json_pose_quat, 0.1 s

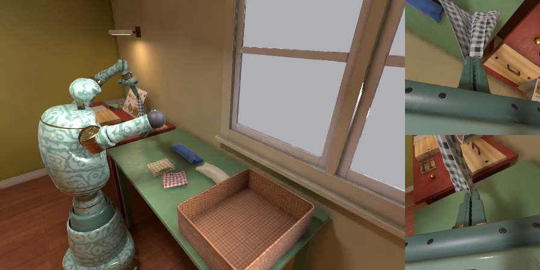R 498 55 220, 28 87 -40, 95 -30 1, 2. L 483 206 416, 30 -8 -95, -28 95 -17, 2. Base. Camera -78 -1315 819, 55 72 -43, 79 -61 0
{"right": {"position": [0.498, 0.055, 0.220], "rotation": [0.321, -0.673, -0.497, -0.444], "gripper": 0.002}, "left": {"position": [0.483, 0.206, 0.416], "rotation": [0.145, -0.153, 0.976, -0.064], "gripper": 0.002}, "base": [0.000, 0.000, 0.000]}

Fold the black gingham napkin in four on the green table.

{"right": {"position": [0.491, 0.047, 0.229], "rotation": [0.300, -0.682, -0.522, -0.415], "gripper": 0.000}, "left": {"position": [0.475, 0.209, 0.413], "rotation": [0.152, -0.077, 0.984, -0.044], "gripper": 0.000}}
